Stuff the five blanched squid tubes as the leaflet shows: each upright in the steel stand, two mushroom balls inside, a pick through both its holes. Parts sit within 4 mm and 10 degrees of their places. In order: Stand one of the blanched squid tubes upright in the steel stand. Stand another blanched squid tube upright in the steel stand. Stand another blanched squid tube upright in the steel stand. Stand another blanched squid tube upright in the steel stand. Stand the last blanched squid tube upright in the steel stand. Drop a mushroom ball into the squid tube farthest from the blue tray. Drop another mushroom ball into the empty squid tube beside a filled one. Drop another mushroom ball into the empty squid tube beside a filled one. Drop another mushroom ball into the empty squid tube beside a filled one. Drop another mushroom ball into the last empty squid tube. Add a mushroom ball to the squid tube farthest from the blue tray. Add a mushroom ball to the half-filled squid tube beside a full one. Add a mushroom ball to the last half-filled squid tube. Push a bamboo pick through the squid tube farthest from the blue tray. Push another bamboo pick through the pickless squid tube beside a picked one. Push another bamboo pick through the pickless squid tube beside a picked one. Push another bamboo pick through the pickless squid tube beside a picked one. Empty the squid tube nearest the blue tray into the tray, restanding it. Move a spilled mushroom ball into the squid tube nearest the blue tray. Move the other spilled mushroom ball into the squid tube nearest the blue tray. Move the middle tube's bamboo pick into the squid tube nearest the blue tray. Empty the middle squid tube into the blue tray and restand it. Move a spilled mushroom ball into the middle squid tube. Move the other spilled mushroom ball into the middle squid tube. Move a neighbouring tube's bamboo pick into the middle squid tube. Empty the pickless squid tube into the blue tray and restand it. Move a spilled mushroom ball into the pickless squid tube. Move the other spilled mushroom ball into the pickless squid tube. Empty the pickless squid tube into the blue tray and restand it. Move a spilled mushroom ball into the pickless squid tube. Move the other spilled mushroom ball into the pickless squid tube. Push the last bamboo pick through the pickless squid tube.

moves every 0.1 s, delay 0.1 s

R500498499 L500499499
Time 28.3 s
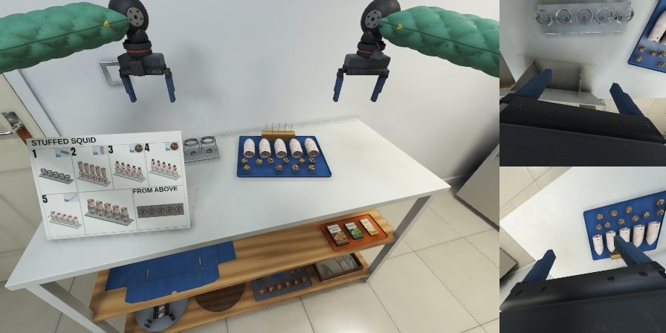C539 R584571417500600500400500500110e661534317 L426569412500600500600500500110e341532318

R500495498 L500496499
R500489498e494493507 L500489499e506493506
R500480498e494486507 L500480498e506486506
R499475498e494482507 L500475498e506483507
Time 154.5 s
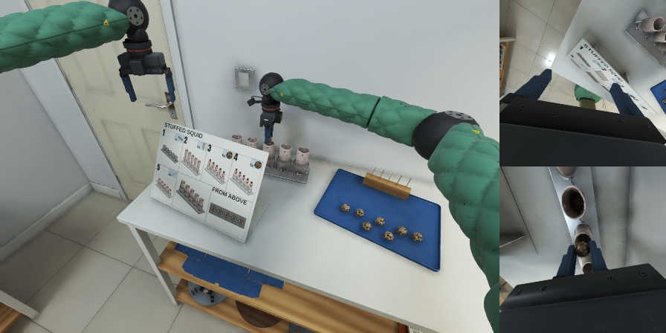C539 R520623440501600500534500594025e613566353 L427569412500600500600500500110e342532318

R501505498
R500503498
R500502499
R501501499
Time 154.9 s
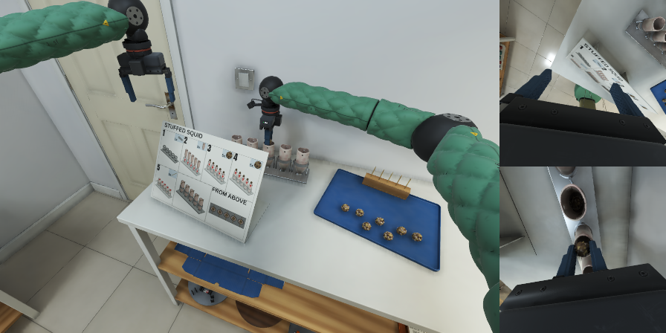C539 R520626440500600500534500594025e613567353 L426569412500600500600500500110e342532318

hold
hold
hold
hold
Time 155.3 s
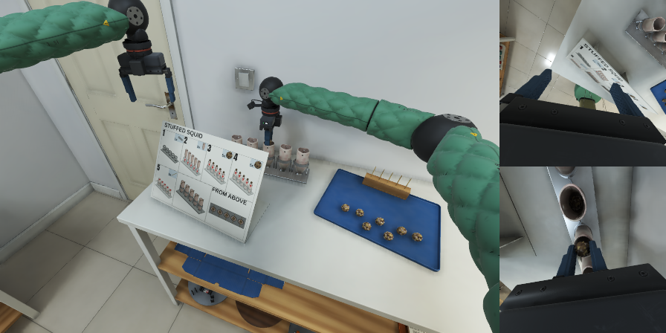C539 R520626440500600500534500594025e613568353 L426569412500600500600500500110e342532318

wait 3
R502499499
hold
R502499498
hold
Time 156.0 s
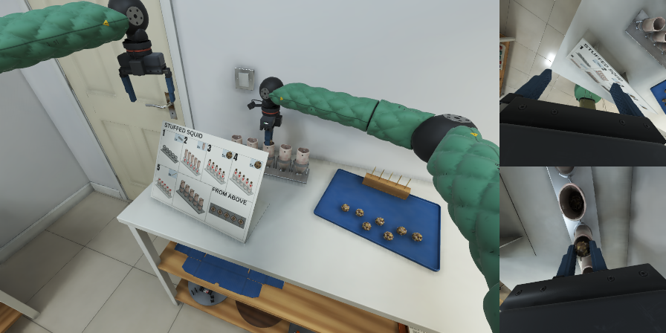C539 R520626440500600500534500594025e613568353 L426569412500600500600500500110e342532318

hold
R501498499
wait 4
R501498499500500500510
hold
hold
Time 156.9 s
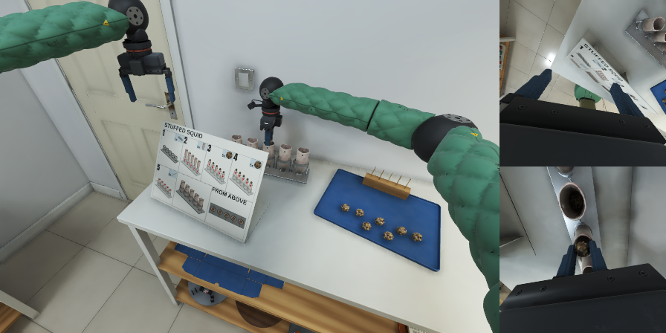C539 R520626440501600500534500594025e613568353 L426569412500600500600500500110e342532318

hold
R501497498
R501488498
R503477497
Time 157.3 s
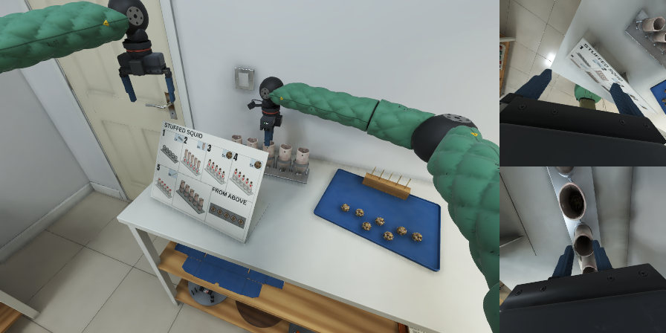C539 R520626440501600500534500594035e613567353 L426569412500600500600500500110e342532318

R514477488
R528485475500500500503
R538491467
R542495464
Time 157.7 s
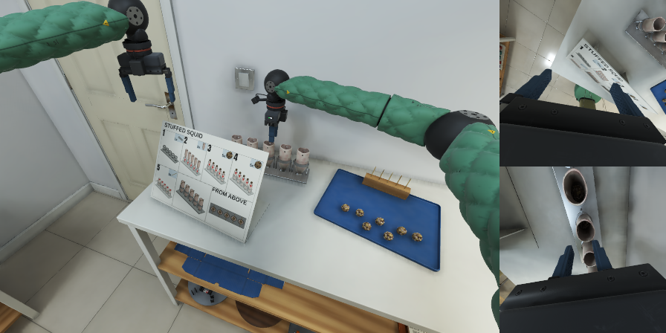C539 R526619435501600500534500594035e621564349 L426569412500600500600500500110e343532318

R542499463e539501477
R540502464
R541503464
R541505463
